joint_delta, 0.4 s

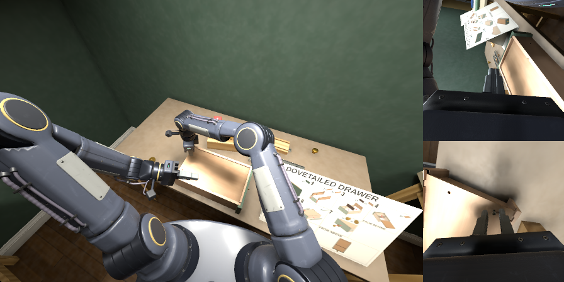R joints -31 81 25 51 -43 71 135, 493 199 911, 0 0 -100, 96 27 0, 22. L joints 34 20 2 138 58 59 -71, 302 121 1033, 19 -92 -34, -7 33 -94, 0. Torso joints 574. Base. Camera 48 15 1582, 62 11 -78, 17 -99 0

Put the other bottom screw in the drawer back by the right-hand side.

R493476503494512527494500 B500500500
